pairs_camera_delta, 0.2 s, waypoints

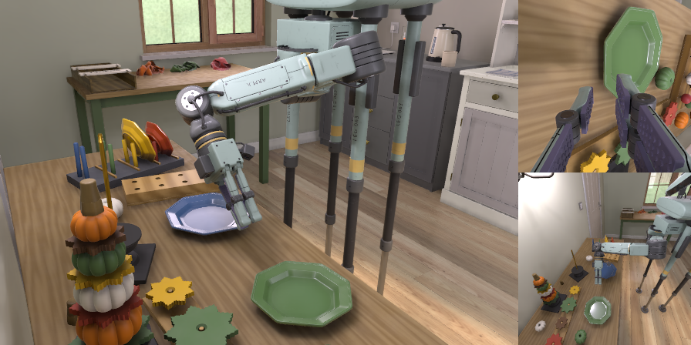R -28 86 830, 41 89 -21, 46 -40 -79, 22. Base. Camera 499, 0 -92 -38

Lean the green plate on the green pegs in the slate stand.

position x=+28 y=+28 z=-15 rotation rx=-1.6 ry=+0.8 rz=-1.3 | base forward=+0 left=+0 turn_left=+0.0
